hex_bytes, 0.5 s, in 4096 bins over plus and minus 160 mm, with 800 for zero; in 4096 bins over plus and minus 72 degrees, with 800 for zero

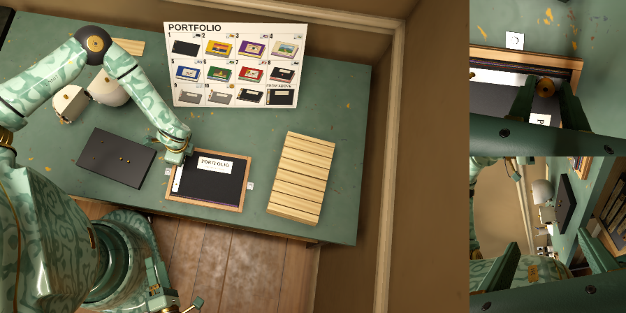R -220 1101 31, -31 17 93, 21 97 -11, 73. L -172 1192 369, -1 100 0, 27 0 96, 30. Base. Camera 2019, 0 96 29, 100 0 0

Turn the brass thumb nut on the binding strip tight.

8008008008008008005538087FB8067FB7FF4EDBAB800800800
